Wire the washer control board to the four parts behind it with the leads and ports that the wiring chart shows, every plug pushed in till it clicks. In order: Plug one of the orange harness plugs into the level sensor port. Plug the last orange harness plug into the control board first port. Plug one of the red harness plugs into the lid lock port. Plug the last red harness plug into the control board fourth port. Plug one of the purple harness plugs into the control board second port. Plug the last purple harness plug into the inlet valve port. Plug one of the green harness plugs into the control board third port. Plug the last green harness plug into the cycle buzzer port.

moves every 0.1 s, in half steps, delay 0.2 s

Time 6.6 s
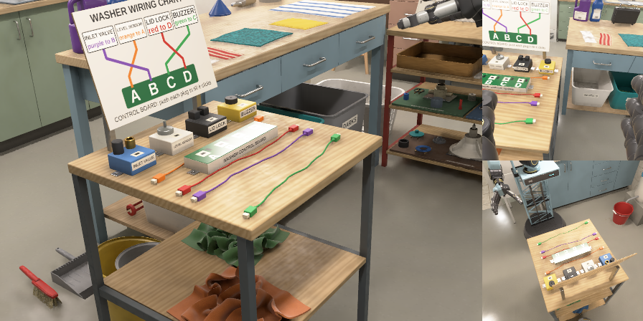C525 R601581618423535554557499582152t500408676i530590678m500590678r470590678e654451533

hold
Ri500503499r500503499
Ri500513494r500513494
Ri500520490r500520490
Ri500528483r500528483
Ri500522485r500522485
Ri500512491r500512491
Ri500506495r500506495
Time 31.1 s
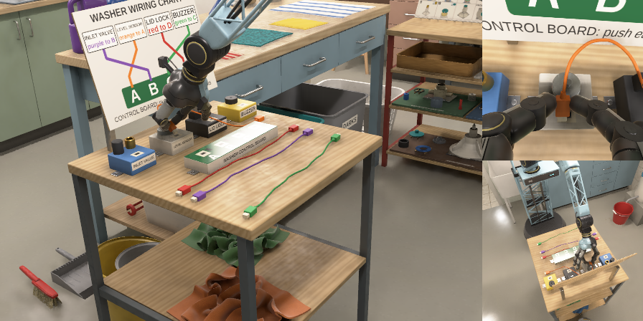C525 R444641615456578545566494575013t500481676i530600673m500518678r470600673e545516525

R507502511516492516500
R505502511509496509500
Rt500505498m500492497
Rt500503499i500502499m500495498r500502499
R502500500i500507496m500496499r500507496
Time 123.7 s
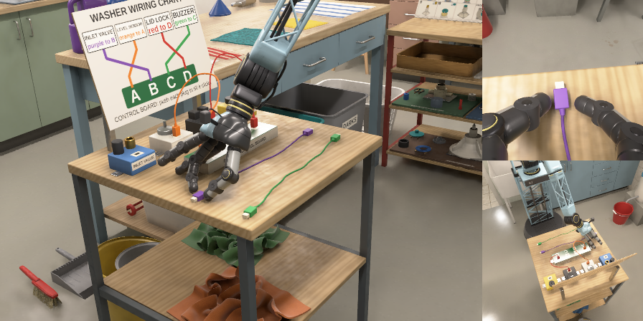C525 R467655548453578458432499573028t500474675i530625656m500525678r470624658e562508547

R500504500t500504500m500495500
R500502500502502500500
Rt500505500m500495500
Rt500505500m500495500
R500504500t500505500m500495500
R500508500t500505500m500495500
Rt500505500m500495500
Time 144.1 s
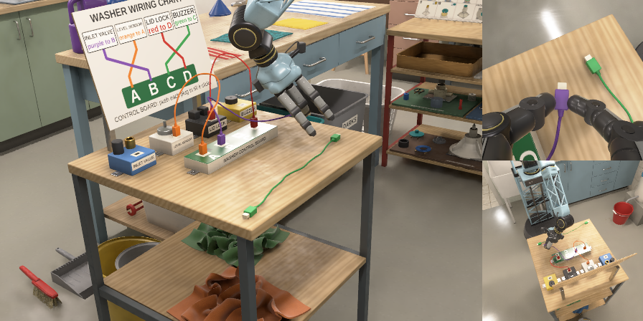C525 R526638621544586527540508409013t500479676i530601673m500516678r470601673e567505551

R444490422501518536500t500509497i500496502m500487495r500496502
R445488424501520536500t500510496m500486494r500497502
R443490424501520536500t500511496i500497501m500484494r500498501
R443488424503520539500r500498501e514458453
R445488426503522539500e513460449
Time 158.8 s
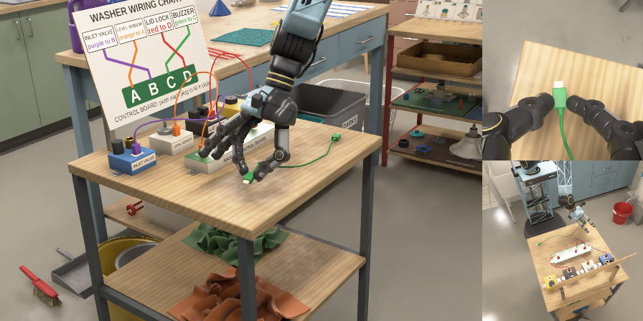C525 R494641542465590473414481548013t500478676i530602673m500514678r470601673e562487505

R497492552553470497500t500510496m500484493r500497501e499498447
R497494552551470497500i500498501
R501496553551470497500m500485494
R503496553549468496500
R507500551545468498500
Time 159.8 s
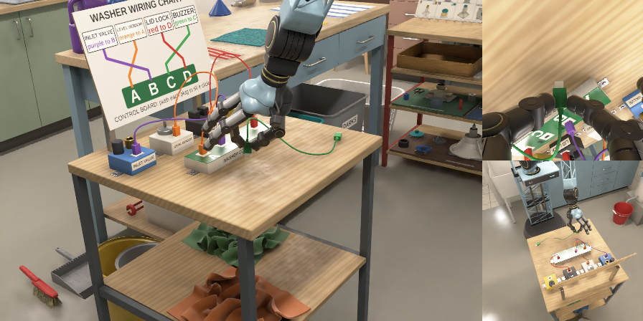C525 R494637569466589530406472479012t500479676i530595676m500514677r470595676e566483498

R505500521514486502500t500507498m500489496r500499501
R507500525516484502500t500508497m500488495e532496583
R504500529516482502500t500509497m500486495e524500566
R504500529516482502500t500510496m500485493e521504559
R509504539520478505500e520508563
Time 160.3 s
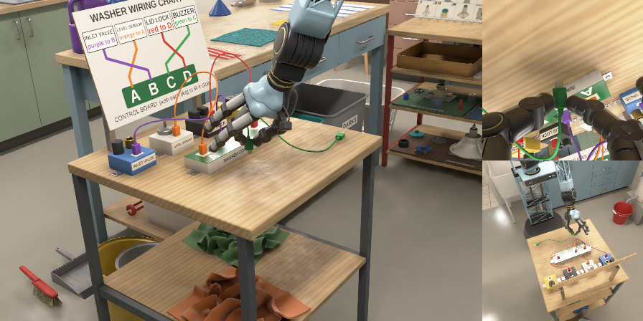C525 R495638575462585537410475464012t500479676i530594676m500514678r470594676e573480518

R512506548521474507500r500501500e523514572
R511508554523470507500m500485494e527518586
R510508560525470509500e532524597
R509510568525470511500e535532601
R508512576523470511500e537540604
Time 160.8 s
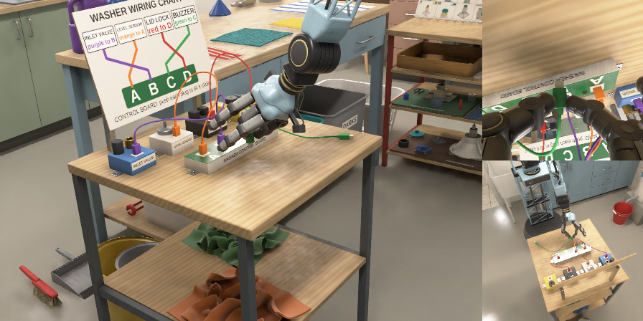C525 R497638585451576542421481442011t500479676i530594676m500514677r470595677e578482535

R499512583519474511500
R489510587513482508500
R478508578507490505500
R472504559
R475504539
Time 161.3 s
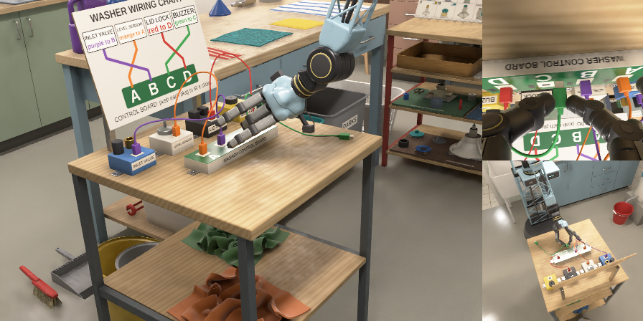C525 R496641604435564542437487423011t500479675i530594676m500514677r470595677e586491558

R481502526
R488500515t500507498m500490496
R495500505t500504499m500494498
Ri500503499r500502499
Ri500504499r500503498
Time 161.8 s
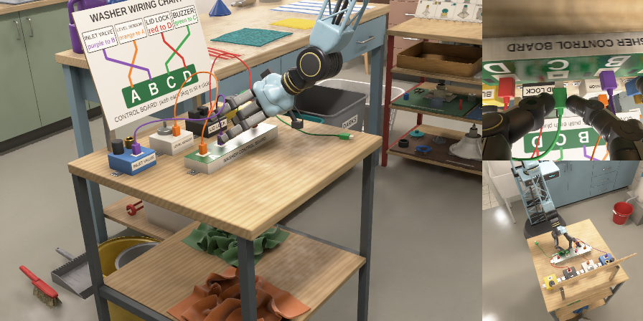C525 R490641614434563542439487422011t500479675i530594676m500514677r470595677e585496563

Ri500504498r500504498
hold
R500504500502500500500
R500510500508502503500
R500514498510502503500
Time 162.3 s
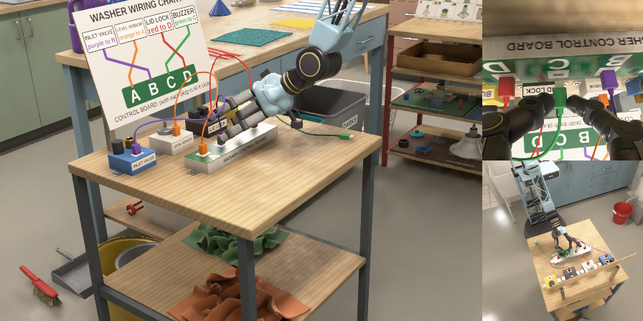C525 R490641614434562542439487422012t500478676i530598674m500514678r470599675e585496563

R500510498t500506498i500501500m500493497r500501499
R502506500t500505499i500500501m500493498r500499500
R502506500i500501500r500500499
Rt500505498
Rr500501499
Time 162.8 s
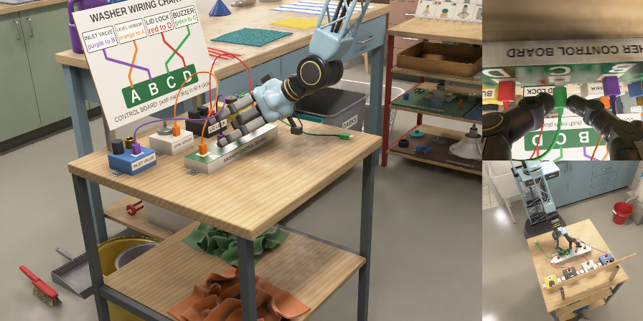C525 R490644614433559545438490422012t500478676i530600674m500514678r470599674e582498562

R500500500t500505498m500495498r500501500
Rt500504499i500499500m500496498r500500501
Rt500499502i500525483m500502503r500525483
Rt500501502m500501503r500525483
Rm500500502
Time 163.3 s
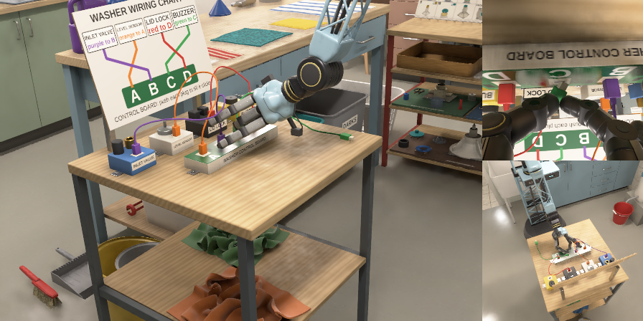C525 R490644614433559545438490422000t500484674i530599674m500506675r470600674e582499562

Rt500504500m500498500
Rt500505500m500495500
Rt500505500
Rt500505500
Rt500506499m500496499
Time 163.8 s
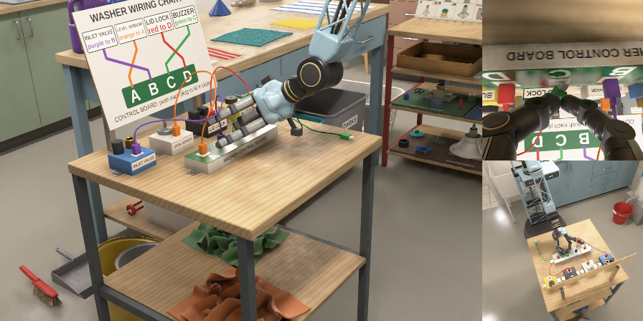C525 R490644614433559545438490422000t500486676i530624657m500507678r470624657e581499562

Rt500507499
Rt500507499
Rt500503499m500495498
Rt500507497i500499501m500487495r500498502
Rt500511494i500494505m500481491r500493506
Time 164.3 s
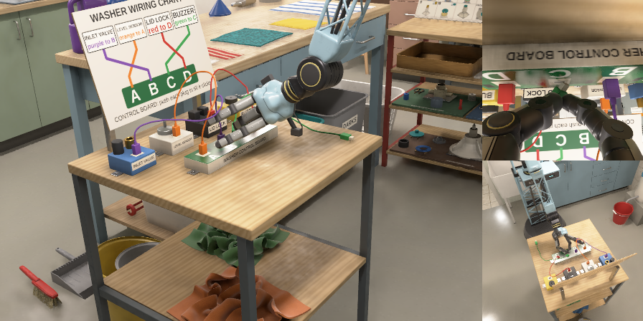C525 R490644614433559545438490422000t500489677i530624657m500508680r470624657e581499562

Rt500513494i500491508m500478490
Rt500513494i500492507m500479490r500492506
Ri500492506r500492506
Ri500492506r500492506
Ri500494504r500492505
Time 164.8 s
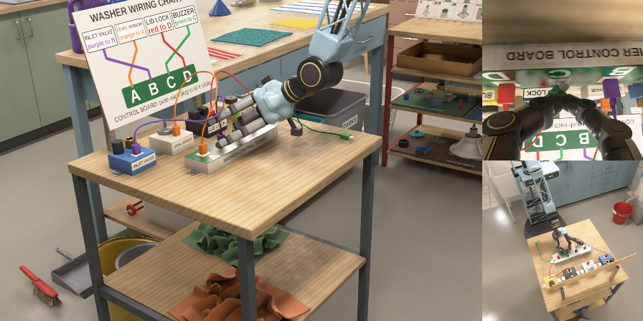C525 R490644614433559545438490422000t500489677i530617664m500507680r470617663e581499562

Ri500498501r500492505
Rt500502499i500505497m500500498r500497502
Ri500507495r500506496
Ri500509493r500512492
Rt500508497m500488495r500510493
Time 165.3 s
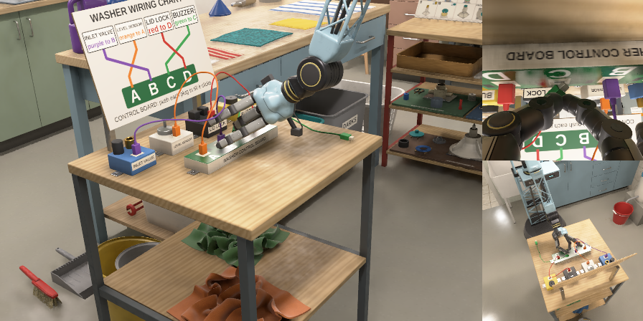C525 R490644614433559545438490422000t500489677i530609669m500507680r470606671e582499562

Rt500511495i500499501m500483492r500499500
Ri500492505m500484493r500495503
Rt500508496i500492506m500487494r500493505
Rt500509497m500486494r500492505
Rt500509496i500494503m500485493r500492505
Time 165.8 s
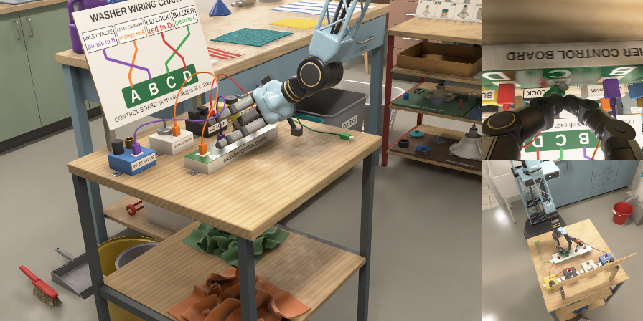C525 R490644614433559545438490422000t500491676i530614666m500508679r470612666e582499562

Ri500496502
Rt500508497m500487495r500496502
Ri500497502m500486494r500498501
Rm500487494
Rt500506497i500499501m500489495r500501499
Ri500502499r500503498
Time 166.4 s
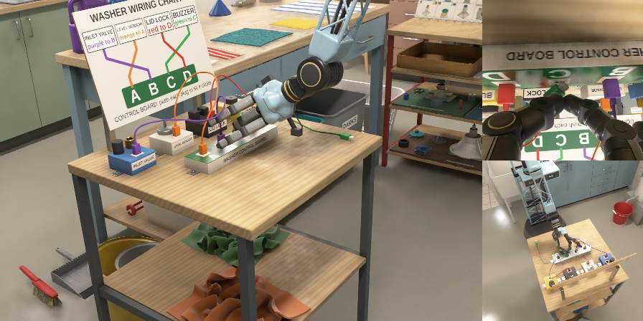C525 R490644614433559545438490422000t500491676i530605671m500509679r470602673e582499562

Ri500503498r500504498
Rt500508496i500502499m500487494r500502499
Ri500499500m500486494r500499500
Rt500509496i500498501m500485493r500497502
Rr500497502
Ri500497502r500497502
Rt500509496i500496502r500497502
Rr500497501
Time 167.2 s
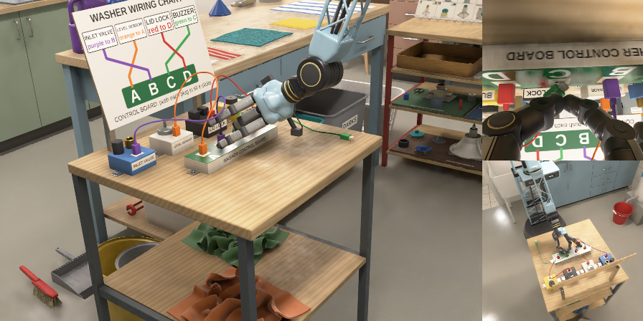C525 R490644614433559545438490422000t500491676i530604672m500508679r470604672e582499562

hold
Ri500499500
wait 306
R509494491e512492504
R521490479498500500500t500506497i500504498m500489495r500504498e518484500
R535490462494502503500t500495499i500513493m500501498r500514492
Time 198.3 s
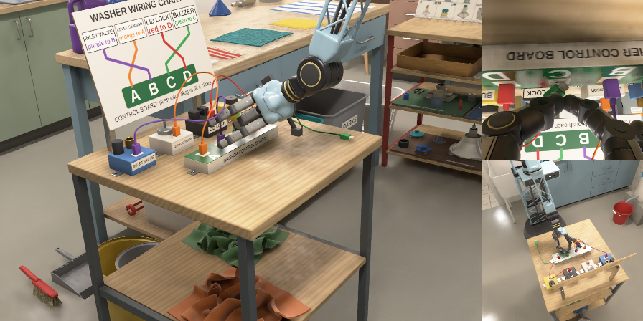C525 R490644614433559545438490422000t500491676i530599674m500508679r470599674e582499562

R541496451483508506500t500486500i500521486m500513499r500518489
R543498445464518510500t500484500i500519487m500515500r500516489
R545496447446530513500i500513490m500513501r500513490
R546488458433540516500i500507494r500509493
R544480469430546513500
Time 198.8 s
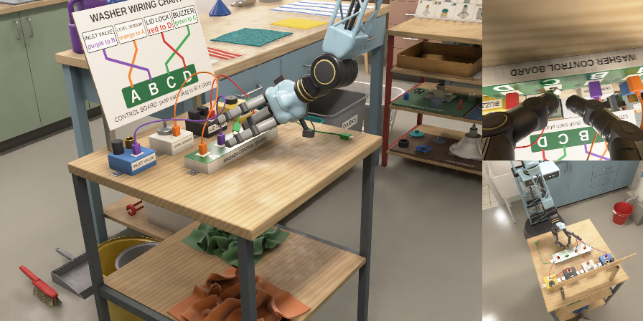C525 R498643604434562542434478428013t500481676i530618662m500517678r470616664e588493563

R538468487430548509500
R532460500431552507500
R524458513433556505500
R520460521435560502500
R513460524437562500500
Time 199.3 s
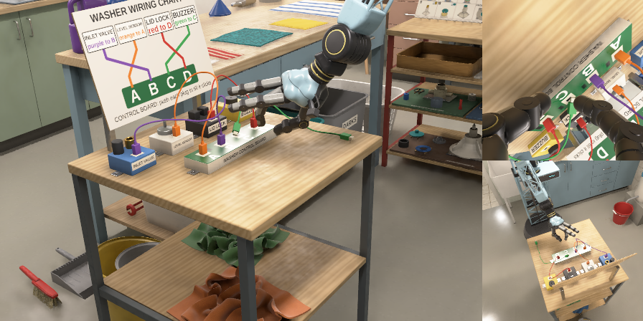C525 R509637598441576527420443484027t500474676i530625657m500524678r470625657e609485569

R507462525442564498500
R503466525448562495500
R499472524454558494500
R497474524458556495500
R496476528461556493500
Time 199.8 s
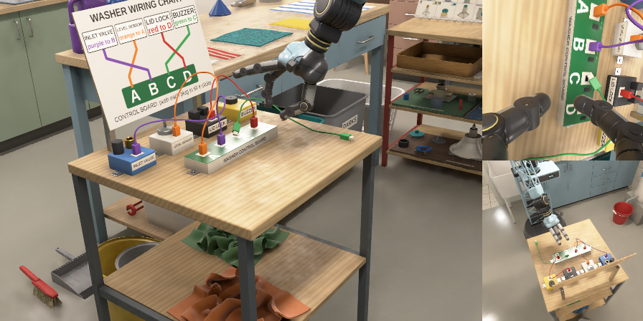C525 R513628603452587513432453556027t500474676i530625657m500524678r470625657e609478560

R492480527463558493500
R488484527463560491500
R486488528463564489500e433524469
R484492530463564489500e434530477
R478498527463564489500
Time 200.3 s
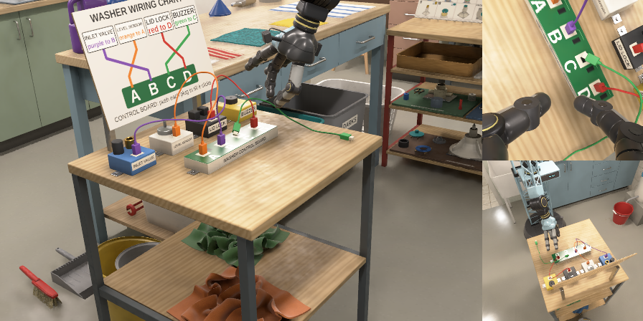C525 R512623609461592503471484594027t500474676i530625657m500524678r470625657e595477548

R478502527465566487500
R478506527466566485500
R475508523466566485500
R473510523466566485500
R473512523468566486500
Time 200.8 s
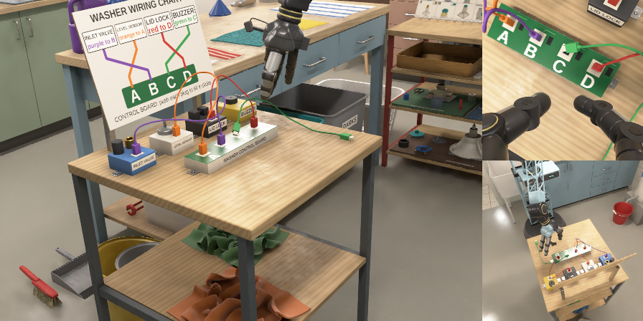C525 R507622616470595492528516594027t500474676i530625657m500524678r470625657e579487545

R473516523468566484500
R471518520468566482500
R469522522468566480500
R467524520468564480500
R467528520468562480500
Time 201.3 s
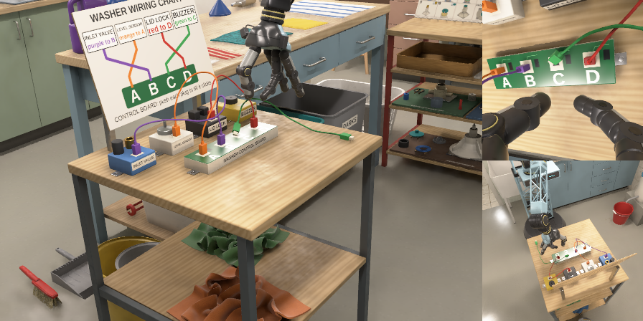C525 R500626622476595480578531554027t500474676i530625657m500524678r470625657e568502549

R469534518470560480500
R470538512478548485500
R475540507487526492500
R484530502
R492516501
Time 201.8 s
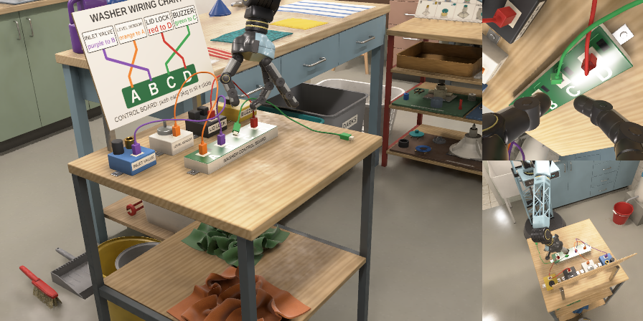C525 R492633626480592467598521499027t500474676i530625657m500524678r470625657e561522558

hold
hold
hold
R498512498501502504500
R497522496503502506500
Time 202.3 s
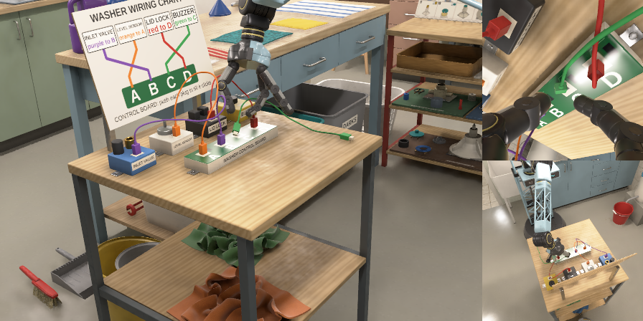C525 R489637626479592466598520495027t500474676i530625657m500524678r470625657e560527560

R497530494501502506500
R495528493
R495526493e491514495
R493520493
R495516493
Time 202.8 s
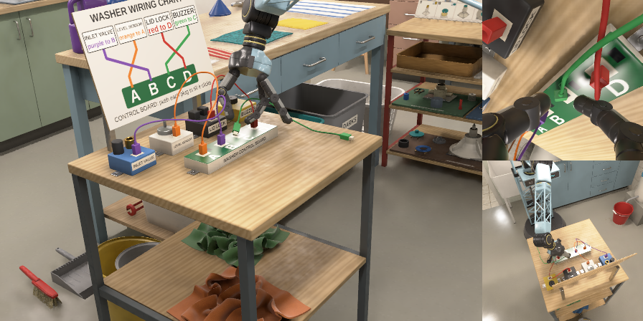C525 R489642625475591467597524494027t500474676i530625657m500524678r470625657e560527560

R499512496
hold
R500502500
hold
hold
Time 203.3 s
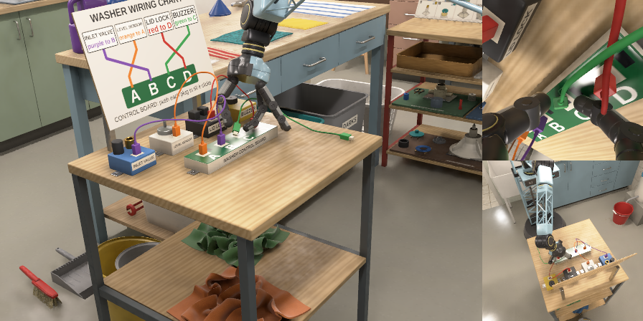C525 R487646624475591467597524494027t500474676i530625657m500524678r470625657e558529559

R500500498t500502500m500498500
Rt500505500m500495500
R500500498m500495500
Rt500505500m500495500
Rt500505500m500495500
Rt500505500m500495500
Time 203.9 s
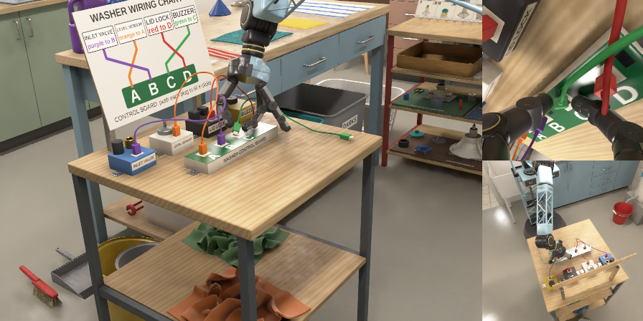C525 R487646623475591467597524494020t500477676i530625657m500520678r470625657e558529559

Rt500501500i500500501m500497499
Rt500503498i500496503m500492496r500497502
Rt500506497i500493506m500489495r500493506
Ri500493506r500493506
R500498500t500508498i500492506r500492506
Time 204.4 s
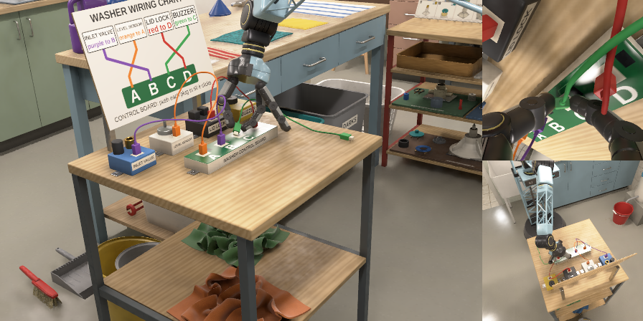C525 R487646623475591467597524494015t500479676i530624657m500517678r470624658e558529559

R500494500i500492506r500492506
R500490500i500492506r500492506
R500486500i500492505r500492505
R500484500i500492505r500492505
R498482500i500492505r500492505
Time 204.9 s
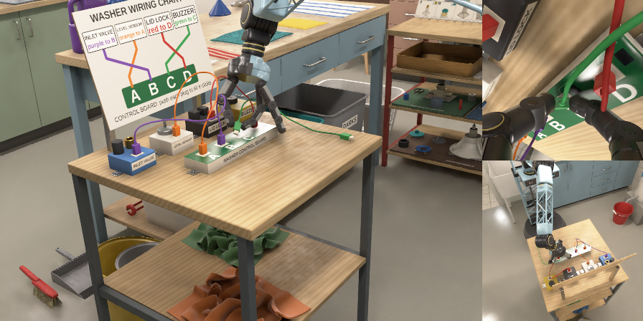C525 R487645623475591467597524493013t500480676i530615665m500516678r470612667e558529559

Ri500492505r500492504
Ri500492505
R500500500i500492505r500496502
Ri500492505r500495502
R500498500502498502500t500508497i500492505m500487496r500497501
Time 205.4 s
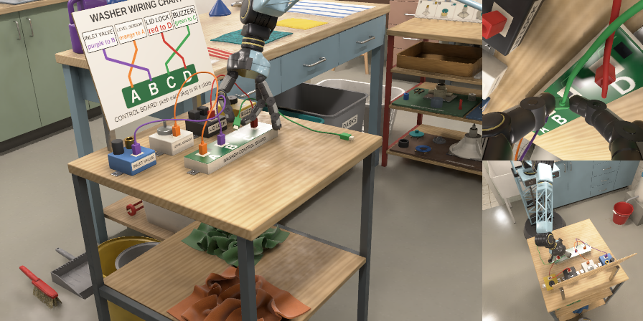C525 R487642623476591467597524493013t500480676i530608669m500517678r470600674e559527558

R498490498514490504500t500513494m500480492r500499500
R497482496528482504500t500516493m500476490
R495480489538474505500t500516493i500494503m500476489r500499500
R500482488544470504500i500497501
R502486488548470504500i500497501r500498501
